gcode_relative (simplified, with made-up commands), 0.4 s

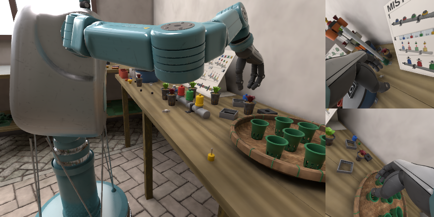R 590 -341 933, 0 0 -100, 100 0 0, 30, tips 15 24 125, 24 69 125, 6 69 125. L 666 429 919, 0 0 -100, -59 -81 0, 48, tips 15 -15 124, 24 -78 125, 6 -79 125. Base. Camera 102 -825 1078, 34 87 -34, 93 -36 1

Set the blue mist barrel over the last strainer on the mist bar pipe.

T1 G91 G1 X0.0 Y0.0 Z0.0 A0.0 B0.0 C0.0 S29.7
T2 G91 G1 X0.0 Y0.0 Z0.0 A0.0 B0.0 C0.0 S47.9
M100 (base) 5.2 -1.6 2.5
